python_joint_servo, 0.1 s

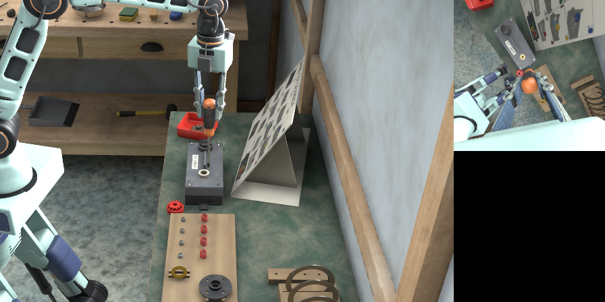R joints -23 21 2 80 -1 79 -62, 496 210 299, 0 0 -100, 100 -5 0, 32. Torso joints 367. Base. Camera 799 -1054 1051, -16 81 -56, 98 22 3
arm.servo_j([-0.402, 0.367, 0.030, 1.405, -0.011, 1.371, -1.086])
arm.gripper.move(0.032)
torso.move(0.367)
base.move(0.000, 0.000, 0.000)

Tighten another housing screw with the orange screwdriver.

arm.servo_j([-0.343, 0.320, 0.118, 1.473, -0.038, 1.361, -1.543])
arm.gripper.move(0.023)
